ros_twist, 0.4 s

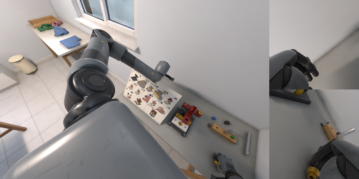R 462 -323 799, 12 -24 -96, 90 44 0, 33, tips 17 23 123, 26 73 124, 6 71 124, -13 42 61. L 576 321 976, -7 18 -98, -94 -34 1, 35, tips 16 -21 124, 26 -72 125, 6 -73 125, -13 -40 67. Base. Head 50 55. Camera 96 56 1534, 37 44 -82, 77 -64 0

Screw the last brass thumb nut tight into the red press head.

right_twist: {linear: {x: -0.001, y: 0.000, z: 0.021}, angular: {x: 0.00, y: 0.00, z: 0.00}}
right_gripper: {position: 0.036}
right_thumb: {thumb_x: 0.000, thumb_y: 0.000, thumb_z: 0.000}
right_index: {index_x: 0.001, index_y: -0.001, index_z: 0.001}
right_middle: {middle_x: 0.000, middle_y: -0.004, middle_z: 0.003}
right_ring: {ring_x: 0.000, ring_y: -0.002, ring_z: 0.008}
left_twist: {linear: {x: 0.000, y: 0.000, z: 0.000}, angular: {x: 0.00, y: 0.00, z: 0.00}}
left_gripper: {position: 0.034}
left_thumb: {thumb_x: 0.000, thumb_y: 0.000, thumb_z: 0.000}
left_index: {index_x: 0.000, index_y: 0.000, index_z: 0.000}
left_middle: {middle_x: 0.000, middle_y: 0.000, middle_z: 0.000}
left_ring: {ring_x: 0.000, ring_y: 0.000, ring_z: 0.000}
cmd_vel: {linear: {x: 0.000, y: 0.000}, angular: {z: 0.000}}
head: {pan: 0.00, tilt: 0.00}
